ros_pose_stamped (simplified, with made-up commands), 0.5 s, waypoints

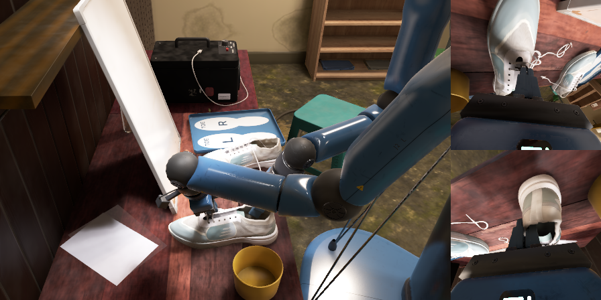R 394 14 57, 42 6 -91, -12 99 1, 8. L 503 65 89, -14 -43 -89, 37 -86 36, 2. Base. Camera 293 772 825, 19 -78 -60, -97 -25 1
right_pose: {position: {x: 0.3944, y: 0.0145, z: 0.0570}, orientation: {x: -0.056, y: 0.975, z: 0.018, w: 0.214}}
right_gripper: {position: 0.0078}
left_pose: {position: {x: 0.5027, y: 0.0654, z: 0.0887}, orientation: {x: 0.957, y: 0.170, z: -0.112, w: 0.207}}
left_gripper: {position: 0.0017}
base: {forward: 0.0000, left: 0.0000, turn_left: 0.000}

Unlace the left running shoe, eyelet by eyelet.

right_pose: {position: {x: 0.3938, y: 0.0132, z: 0.0536}, orientation: {x: -0.058, y: 0.976, z: 0.019, w: 0.211}}
right_gripper: {position: 0.0000}
left_pose: {position: {x: 0.4959, y: 0.0653, z: 0.1052}, orientation: {x: 0.957, y: 0.171, z: -0.112, w: 0.205}}
left_gripper: {position: 0.0100}
base: {forward: -0.0002, left: -0.0002, turn_left: 0.000}
